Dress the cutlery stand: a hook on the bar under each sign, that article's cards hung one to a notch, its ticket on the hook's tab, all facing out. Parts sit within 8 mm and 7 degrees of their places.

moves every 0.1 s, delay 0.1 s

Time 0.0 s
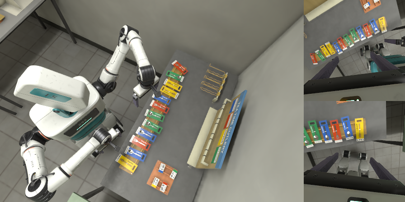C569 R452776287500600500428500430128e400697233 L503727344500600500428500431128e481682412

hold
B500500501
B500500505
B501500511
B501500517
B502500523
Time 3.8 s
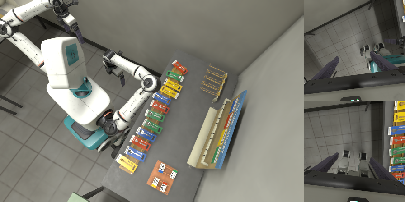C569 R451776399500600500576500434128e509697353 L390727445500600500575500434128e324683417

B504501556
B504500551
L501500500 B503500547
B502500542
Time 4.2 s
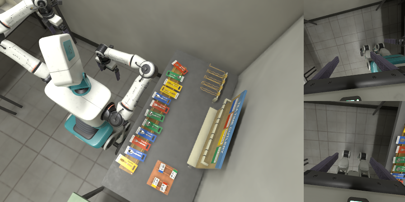C569 R440776408500600500586500449128e506697372 L372727442500600500586500448128e312683403

B502500537
B502500532
R501500500 B502500528
B502500522
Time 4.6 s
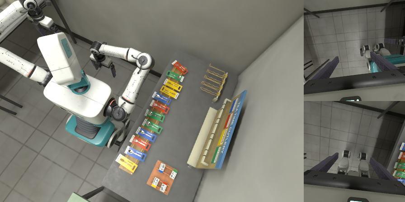C569 R433776412500600500591500459128e502697384 L361727438500600500591500459128e306683392

B501500516
L501500501 B501500511
B501500506
B504500501
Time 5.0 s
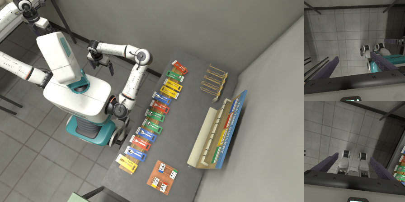C569 R429776413500600500593500464128e499697389 L356727436500600500593500464128e304683387

B514500500
B528500500
R501501502 B541500500
B551500500
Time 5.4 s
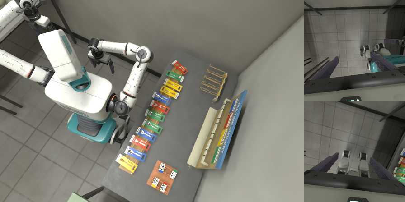C569 R431776418500600501593500464128e502697395 L358727441500600500593500464128e306682392

B558500500
B560500500
B559500500
B555500500
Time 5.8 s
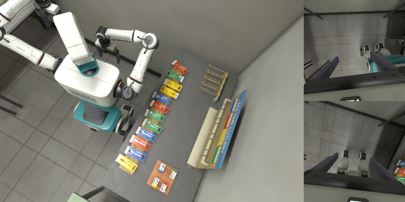C569 R440776442500600500593500464128e510697418 L367727464500600500593500464128e314682415

B547500500
B536500500
B523500500
B510500500
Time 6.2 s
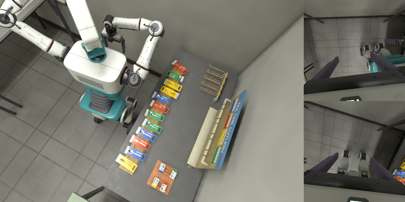C569 R448776462500600500593500464128e518697438 L374727485500600500593500464128e322682435

B501500498
B499500493
B500500487
B502500481
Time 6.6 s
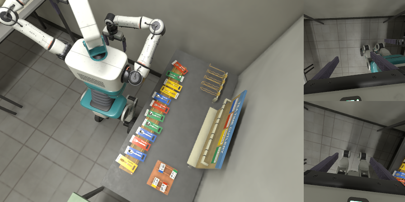C569 R449776463500600500593500463128e519697439 L376727487500600500593500463128e323682438

B503500476
B503500471
R501500500 L501500500 B503500466
B504500460
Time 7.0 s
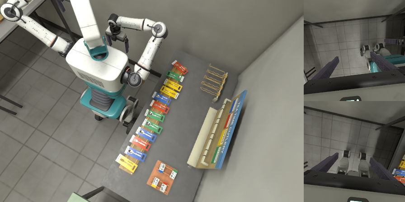C569 R454776463500600500590500457128e523697434 L383727491500600500590500457128e327682447

B504500455
B504500451
B504500447
B505499443
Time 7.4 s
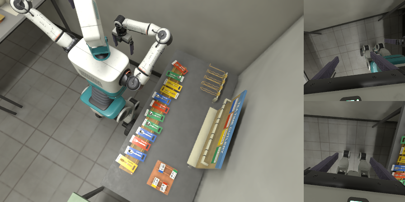C569 R465776460500600500584500445128e529697422 L398727498500600500584500445128e337682461

B506499438
L501500500 B506500434
B505500431
L500500500 B506500429
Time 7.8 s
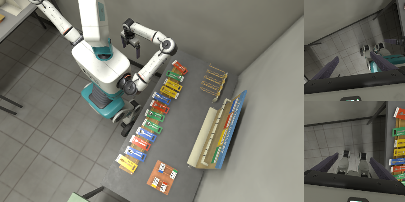C569 R479776454500600500572500430128e534697405 L420727504500600500572500430128e353682479

B506499426
B506499423
B507500420
B507500418
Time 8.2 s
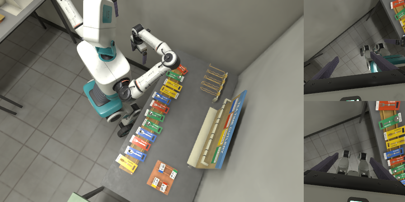C569 R493776443500600500554500416128e536697383 L447727505500600500554500416128e376682496

R500500500 B507499417
B507499417
B507500416
B507500415
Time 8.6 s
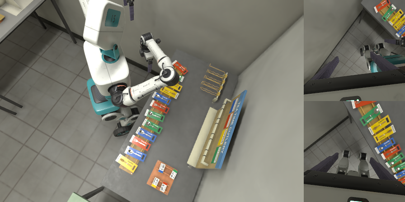C569 R506776428500600500531500405128e532697358 L477727499500600500531500405128e406682509

B507499415
B507499416
B507499416
L500500500 B507500417
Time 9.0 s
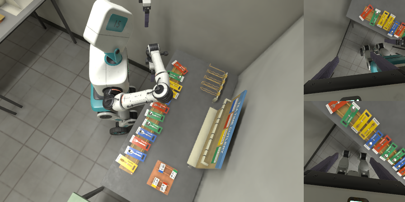C569 R515776410500600500506500400128e522697335 L505727486500600500506500400128e439682513

B507500419
B506500421
B506499423
B506499425
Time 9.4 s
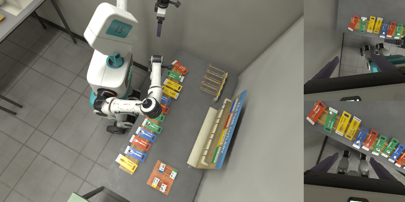C569 R518776390500600500481500402128e507697317 L528727466500600500480500402128e471682509

B506500428
B506500431
B506500435
B505500439
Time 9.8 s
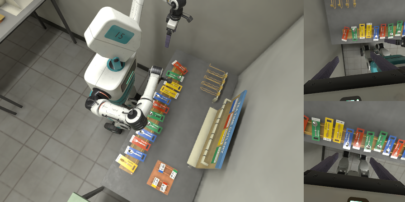C569 R517776373500600500459500409128e490697304 L544727445500600500459500409128e498682499

B505499443
L499500501 B505499447
B504500451
B503500456
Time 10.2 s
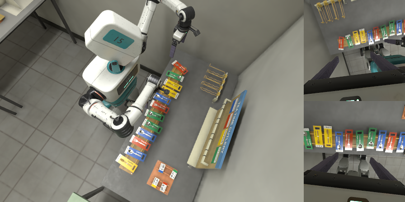C569 R514776359500600500444500417128e474697296 L553727425500600500444500417128e517682487

B503500461
B503500466
B503500471
L500500501 B502500476
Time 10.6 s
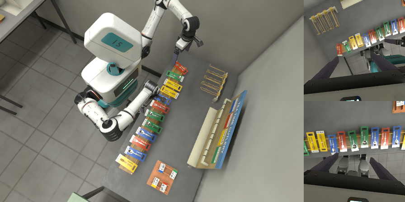C569 R510776350500600500434500425128e463697292 L556727411500600500434500425128e529682477

L500500501 B501500481
R500500501 B501500487
R501500501 L500500501 B501500493
hold
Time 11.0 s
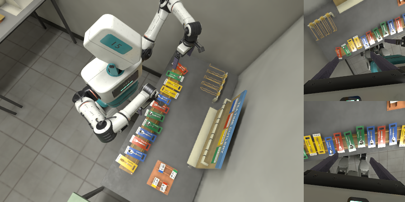C569 R507776346500600500430500429128e457697291 L558727404500600500429500429128e534682472

hold
hold
hold
hold
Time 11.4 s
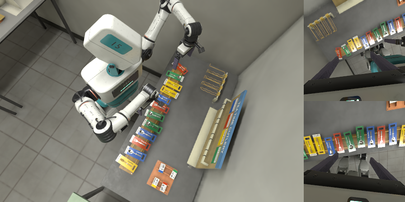C569 R508776346500600500429500429128e457697291 L558727404500600500429500429128e535683471

L506504499496486499460
L512509497492472497460
L515511497490467498460
L515510497490467499460e489505513
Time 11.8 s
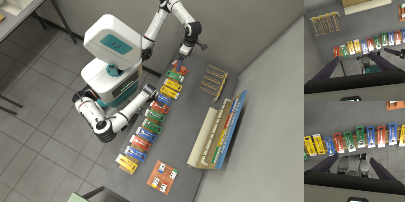C569 R508776346500600500429500429128e457697291 L561730403503600493451495413116e533684474

L515510497490467500460
L515510497489468500460
L516510497488468501460
L516510497488469503460e489506511
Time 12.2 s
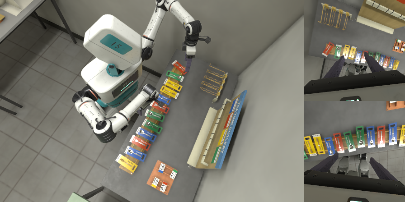C569 R508776346500600500429500429128e457697291 L568734401510597480498480402069e529687480

L516510497487469504467e488505510
L516511497486470505500e488506511
L516510498485470506500
L515510498485470507500
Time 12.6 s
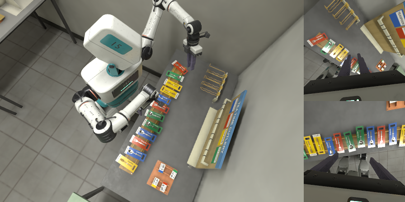C569 R508776346500600500429500429128e457697291 L575739400515593466544463418026e525690484

L515510498484471508500e495516513
L515510497483472509500e496518514
L515510497481472511500e492512511
L514509498480472513500e487506508
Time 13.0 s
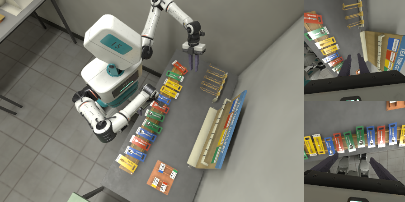C569 R508776346500600500429500429128e457697291 L582744399521585451578455456026e522695490

L514508498479472514500
L514509498479473515500
L514509498478473516500
L514509499476473517500
